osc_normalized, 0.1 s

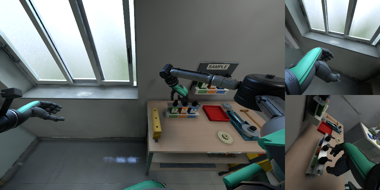R 465 -373 177, 0 1 -100, -48 -87 -1, 44, tips 14 17 124, 24 76 125, 6 76 125, -10 40 66, -21 39 59. L 467 254 253, 25 -51 -82, -91 -42 -1, 64, tips 15 -7 124, 21 -86 125, 4 -86 126, -12 -87 121, -28 -89 109. Base. Camera 102 -24 600, 72 -22 -65, -28 -96 1

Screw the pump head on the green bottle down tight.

[-0.031, -0.023, 0.026, -0.005, -0.016, 0.054, -0.31, 0.000, -0.016, 0.000, 0.000, 0.013, 0.000, 0.000, 0.013, 0.000, 0.000, 0.000, 0.000, 0.000, 0.000, 0.000, 0.000, 0.000, 0.000, 0.000, 0.000, 0.000, -0.33, 0.000, 0.000, 0.000, 0.000, 0.000, 0.000, 0.000, 0.000, 0.000, 0.000, 0.000, 0.000, 0.000, 0.000, 0.000, 0.000, 0.000, 0.000]
